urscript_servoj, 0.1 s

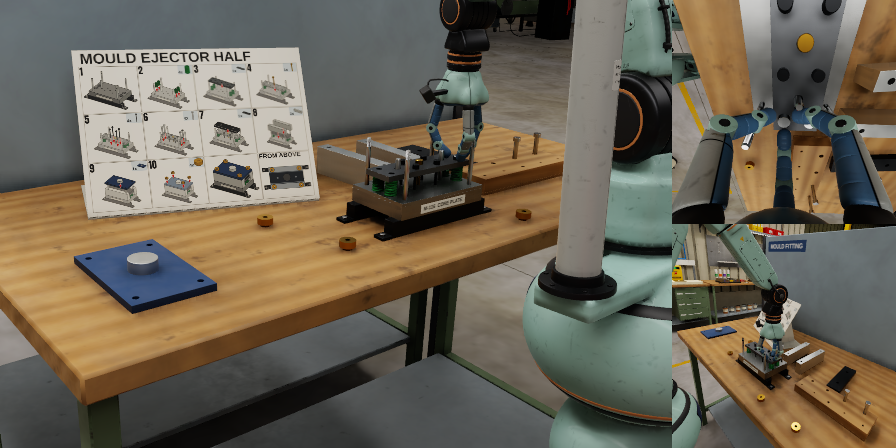R joints 10 15 122 0 40 18, 387 -74 1013, -1 -1 -100, 88 -48 -1, 22, tips 0 -19 146, 16 10 146, -16 10 146. Torso joints 318. Base. Camera -540 973 1380, 72 -60 -35, -63 -78 4
servoj([0.1802, 0.2566, 2.1273, -0.0036, 0.6964, 0.3193])
rq_move(216)
set_thumb([0.000, -0.019, 0.146])
set_index([0.016, 0.010, 0.146])
set_middle([-0.016, 0.010, 0.146])
set_torso([0.318])
set_base([0.000, 0.000, 0.0000])

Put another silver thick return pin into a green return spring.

servoj([0.1809, 0.2168, 2.1115, -0.0033, 0.7516, 0.3183])
rq_move(209)
set_thumb([0.000, -0.020, 0.146])
set_index([0.017, 0.010, 0.146])
set_middle([-0.018, 0.010, 0.146])
set_base([0.000, 0.000, 0.0001])
